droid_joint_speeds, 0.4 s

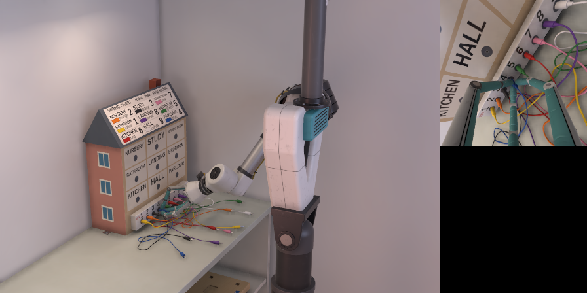R joints 64 64 -121 96 -31 -38 -50, 620 -361 38, 82 -1 -58, -58 1 -82, 6, tips 0 -8 197, 9 6 199, -9 5 199. Torso joints 523. Base. Camera -472 1439 1011, 41 -85 -33, -90 -43 -1

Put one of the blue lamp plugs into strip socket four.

[-0.06, -0.01, 0.02, 0.01, -0.07, -0.10, 0.05, 1.00, 0.000, -0.030, 0.011, 0.041, 0.021, 0.018, -0.041, 0.024, 0.018, 0.000, 0.000, 0.000, 0.000]
